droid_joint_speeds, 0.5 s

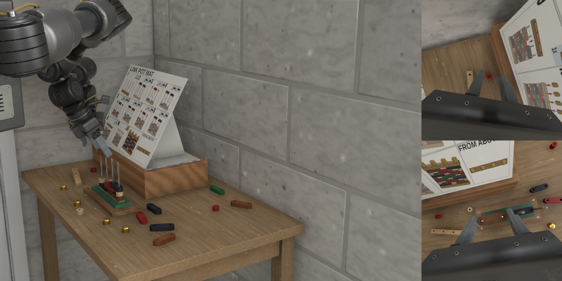R joints 99 -14 -124 97 -73 -15 47, 511 -23 148, 43 -20 -88, -42 -91 0, 64. L joints 89 7 -121 71 -66 -19 12, 659 179 106, 38 27 -88, 57 -82 0, 34. Torso joints 775. Camera -582 -1118 589, 81 53 -26, 54 -84 -1

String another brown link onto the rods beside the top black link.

[-0.30, -0.03, -0.11, -0.24, 0.06, -0.20, -0.11, 0.52, -0.18, -0.06, -0.06, -0.21, 0.15, -0.05, -0.10, 0.69, 0.002]
